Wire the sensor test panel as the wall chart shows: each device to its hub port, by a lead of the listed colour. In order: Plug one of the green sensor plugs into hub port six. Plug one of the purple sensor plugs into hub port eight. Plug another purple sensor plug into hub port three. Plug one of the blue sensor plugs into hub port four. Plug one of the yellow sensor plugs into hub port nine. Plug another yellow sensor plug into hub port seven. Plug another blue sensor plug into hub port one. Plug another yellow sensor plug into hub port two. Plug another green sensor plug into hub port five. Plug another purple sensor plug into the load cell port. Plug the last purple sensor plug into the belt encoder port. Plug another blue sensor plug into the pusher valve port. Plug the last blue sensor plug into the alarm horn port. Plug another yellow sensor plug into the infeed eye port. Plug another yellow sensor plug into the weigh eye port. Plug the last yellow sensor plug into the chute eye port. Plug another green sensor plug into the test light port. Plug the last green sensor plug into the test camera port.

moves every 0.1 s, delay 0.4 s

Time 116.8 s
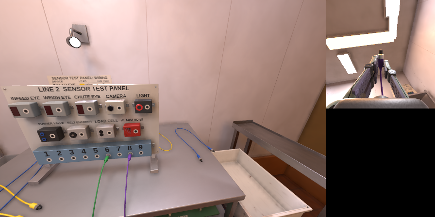C519 R441403284472404507477514596013e420538254 E478519

hold
hold
hold
hold
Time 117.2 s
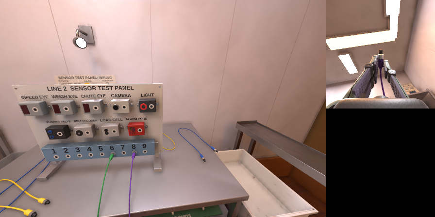C519 R441403284472404507477514596013e419538252 E478519

hold
hold
hold
hold
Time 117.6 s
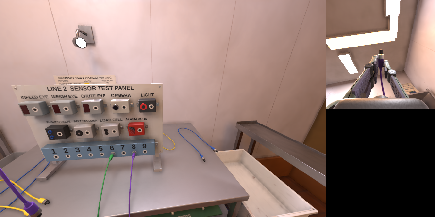C519 R441403284472404507477514596013e419538252 E478519

hold
hold
hold
hold
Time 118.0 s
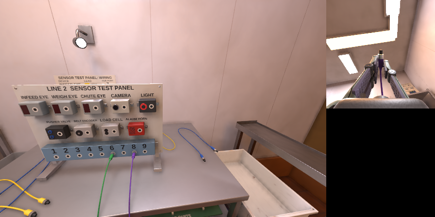C519 R441403284472404507477514596013e419538252 E478519

hold
hold
hold
hold
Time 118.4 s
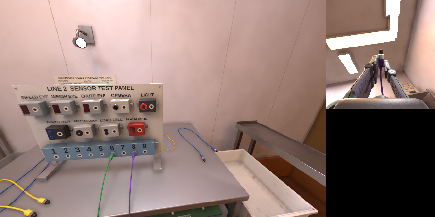C519 R441403284472404507477514596013e419538252 E478519

hold
hold
hold
hold
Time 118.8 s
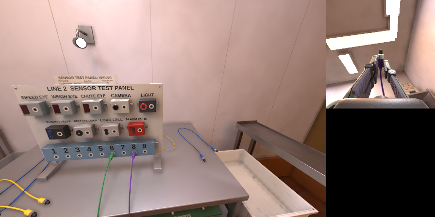C519 R441403284472404507477514596013e419538252 E478519

hold
hold
hold
hold
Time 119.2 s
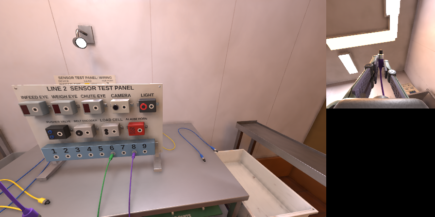C519 R441403284472404507477514596013e419538252 E478519

hold
hold
hold
hold
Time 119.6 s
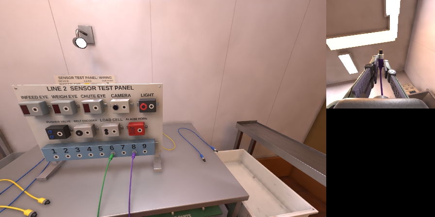C519 R441403284472404507477514596013e419538252 E478519

hold
hold
hold
hold
